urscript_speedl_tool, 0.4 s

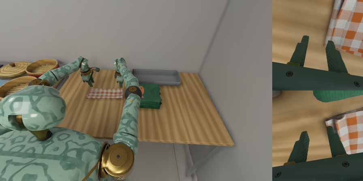R -111 650 785, -4 98 20, -6 19 -98, 34. L -347 650 785, 5 99 16, -6 17 -98, 34. Base. Camera 700, 1 68 74, 100 -1 0

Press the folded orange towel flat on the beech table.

speedl(in_tool([0.001, -0.001, -0.004, 0.00, 0.00, 0.00]), a=5) # right
rq_move(175) # right
speedl(in_tool([0.001, 0.000, -0.004, 0.01, 0.00, 0.00]), a=5) # left
rq_move(177) # left
set_base([0.000, 0.000, 0.000])
